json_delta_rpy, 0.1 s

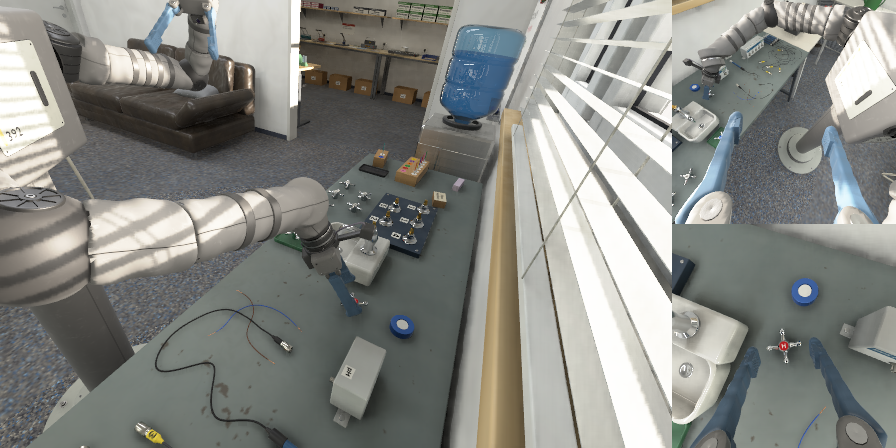R 714 -215 57, 46 -3 -89, -6 -100 0, 77. L 350 172 457, -13 -74 -66, -98 18 -1, 124. Camera 563 -658 555, 18 80 -57, 98 -15 10

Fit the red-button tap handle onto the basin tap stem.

{"right": {"position": {"x": 4.2, "y": -0.2, "z": -5.9}}}
